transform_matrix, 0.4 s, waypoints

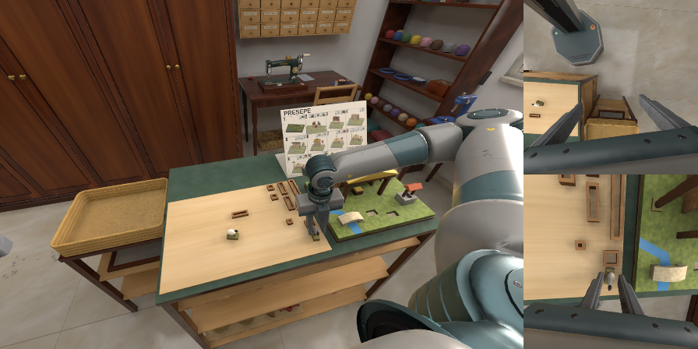R 402 -384 847, -5 -11 -99, -34 -93 12, 33. L 462 317 1150, 0 0 -100, 0 100 0, 128. Base. Head -27 41. Camera 129 -38 1449, 67 -34 -66, -45 -89 0
right matrix: 0.940 -0.336 -0.051 0.402 -0.340 -0.933 -0.114 -0.384 -0.009 0.125 -0.992 0.847; gripper: 0.033
left matrix: -1.000 -0.001 -0.003 0.462 -0.001 1.000 0.000 0.317 0.003 0.000 -1.000 1.150; gripper: 0.128
base: 0.000 0.000 0.000
head: -0.471 0.724

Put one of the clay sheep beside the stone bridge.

right matrix: 0.941 -0.336 -0.049 0.402 -0.340 -0.934 -0.114 -0.385 -0.007 0.124 -0.992 0.839
left matrix: -1.000 -0.002 -0.003 0.462 -0.002 1.000 0.000 0.317 0.003 0.000 -1.000 1.150
